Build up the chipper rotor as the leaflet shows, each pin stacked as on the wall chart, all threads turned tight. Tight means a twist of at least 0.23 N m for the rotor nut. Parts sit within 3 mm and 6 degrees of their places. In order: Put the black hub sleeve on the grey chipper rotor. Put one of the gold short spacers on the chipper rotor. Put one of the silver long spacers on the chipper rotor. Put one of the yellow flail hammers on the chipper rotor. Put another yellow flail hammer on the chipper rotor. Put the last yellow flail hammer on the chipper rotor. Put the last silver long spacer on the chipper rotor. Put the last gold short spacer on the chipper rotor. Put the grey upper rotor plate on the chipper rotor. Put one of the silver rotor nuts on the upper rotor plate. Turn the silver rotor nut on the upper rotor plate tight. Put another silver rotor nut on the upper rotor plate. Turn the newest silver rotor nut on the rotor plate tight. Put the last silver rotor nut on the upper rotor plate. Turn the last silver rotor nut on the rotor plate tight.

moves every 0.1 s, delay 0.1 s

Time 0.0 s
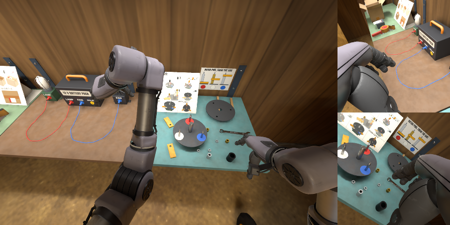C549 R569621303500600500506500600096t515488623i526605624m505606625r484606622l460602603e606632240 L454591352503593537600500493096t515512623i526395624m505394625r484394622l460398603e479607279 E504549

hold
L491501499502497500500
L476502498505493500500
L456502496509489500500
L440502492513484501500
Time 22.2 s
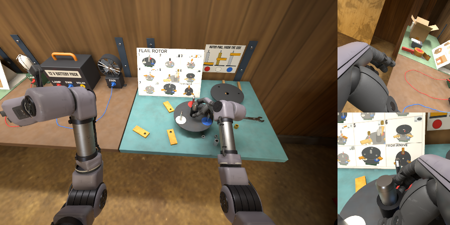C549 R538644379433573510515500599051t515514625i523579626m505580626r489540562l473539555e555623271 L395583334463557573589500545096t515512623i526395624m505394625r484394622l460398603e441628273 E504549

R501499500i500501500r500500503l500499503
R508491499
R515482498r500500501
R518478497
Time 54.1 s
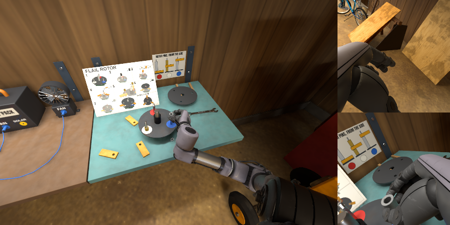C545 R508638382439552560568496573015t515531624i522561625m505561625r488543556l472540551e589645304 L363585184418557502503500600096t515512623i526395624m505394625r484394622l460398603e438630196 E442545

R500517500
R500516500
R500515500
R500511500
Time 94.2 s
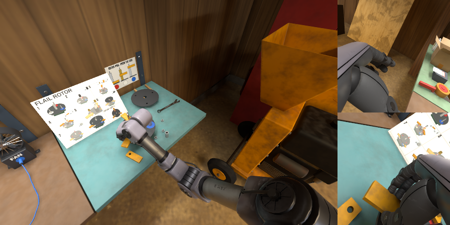C545 R449660361501599511403498524032t515525624i523571625m505571625r487567622l468567609e526645302 L363585184418557502503500600096t515512623i526395624m505394625r484394622l460398603e438630196 E442545

Ri500501500m500501500r500502500l500502500
Rt500499500i500501500m500501500r500502500
Rt500498500i500503500m500503500r500504500l499504500
Rt500492500i501506500m500506500r499509500l498508500
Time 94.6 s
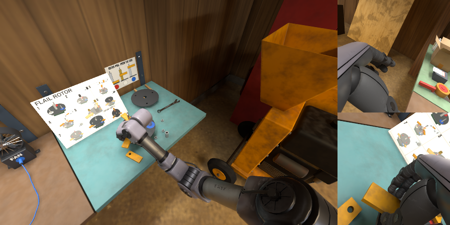C545 R449660361501599511403498524035t515523624i523573625m505573625r487569622l467569609e526645302 L363585184418557502503500600096t515512623i526395624m505394625r484394622l460398603e438630196 E442545

Rm500506500l498509500
Ri500502500m500503500
R500498500m500500501
R500492499m500499500
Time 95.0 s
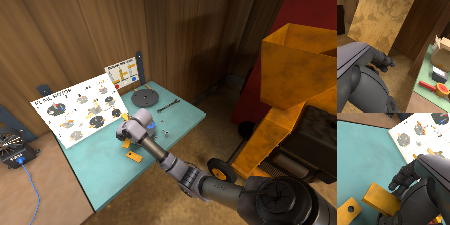C545 R449660361501599511403498524048t515516624i523578625m505579625r486578622l465578609e526645302 L363585184418557502503500600096t515512623i526395624m505394625r484394622l460398603e438630196 E442545

R500485499t500500501m500499500
R499482498
R499484498
R500491499
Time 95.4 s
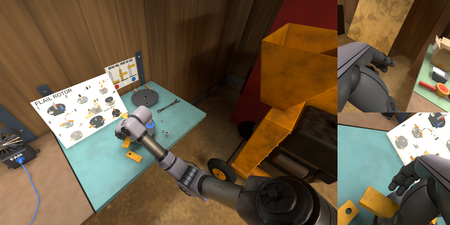C545 R449654360501599511403498524047t515516625i523578625m505578625r486578622l465578609e524644303 L363585184418557503503500600096t515512623i526395624m505394625r484394622l460398603e438630196 E442545

R500497500
hold
hold
R500486500t500497500i500503500m500503500r500503500l499503500
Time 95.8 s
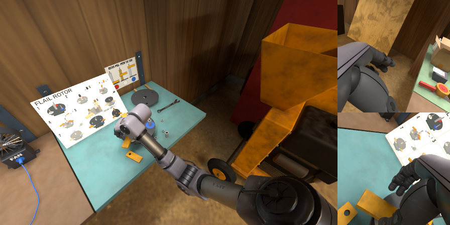C545 R449653360501599511403498524047t515516625i523578625m505578625r486578622l465578609e524644304 L363585184418557502503500600096t515512623i526395624m505394625r484394622l460398603e438630196 E442545

R500469500
R500453501t500497500i500503500m500503500r500503500
R499446500
R500441500
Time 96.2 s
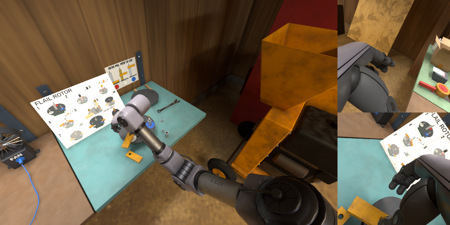C545 R449635360500599511403498524053t515513625i524581625m505581625r486581622l465581609e518637308 L363585184418557502503500600096t515512623i526395624m505394625r484394622l460398603e438630196 E442545

R500444500499502499500
R500460499496513498500
R500483497492525497500
R502510495489534497500
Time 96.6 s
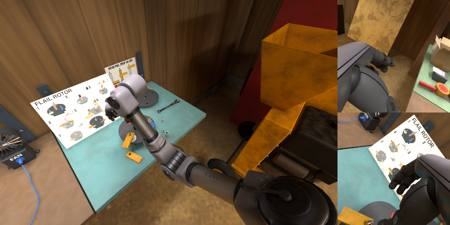C545 R449618359504600504409502541054t515513625i524581625m505581625r486582622l465581609e508628310 L363585184418557502503500600096t515512623i526395624m505394625r484394622l460398603e438630196 E442545

R503530495489538496500
R504541494490540496500
R505540493493540496500
R507541491496541496500
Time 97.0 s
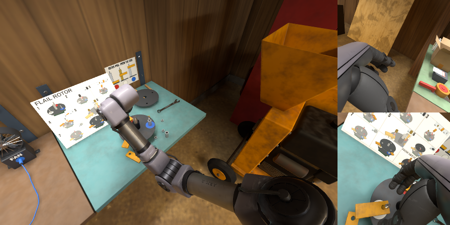C545 R451632356506599486446515583054t515513625i524581625m505581625r486582622l465581609e505633300 L363585184418557502503500600096t515512623i526395624m505394625r484394622l460398603e438630196 E442545

R509540490499541496500
R510538488502541497500
R511535487506540497500
R512534485509540497500
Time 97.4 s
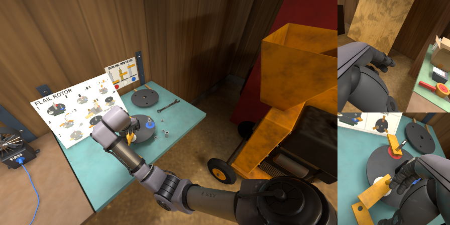C545 R455647351501599486503514599054t515513625i524581625m505581625r486582622l465581609e505639287 L363585184418557502503500600096t515512623i526395624m505394625r484394622l460398603e438630196 E442545

R512535484511537498500
R510544487510529498500
R507552492507519498500
R504548496503509499500
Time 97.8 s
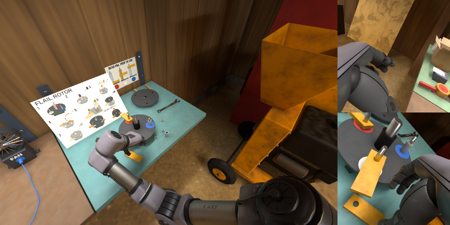C545 R459665347500600499545501589054t515513625i524581625m505581625r486582622l465581609e508644277 L363585184418557502503500600096t515512623i526395624m505394625r484394622l460398603e438630196 E442545

R502535499501503500500
R500518500
R500506500
hold
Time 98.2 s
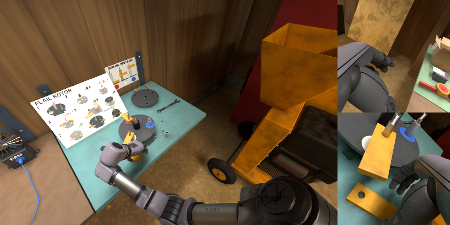C545 R459675346500600500548500588054t515513625i524581625m505581625r486582622l465581609e510646276 L363585184418557503503500600096t515512623i526395624m505394625r484394622l460398603e438630196 E442545

R500500500
R500501500
R500508500
R500515500t500502500i500498500m500498500r500498500l500498500
R500517500t500505500i500495500m500495500r500495500l501495500
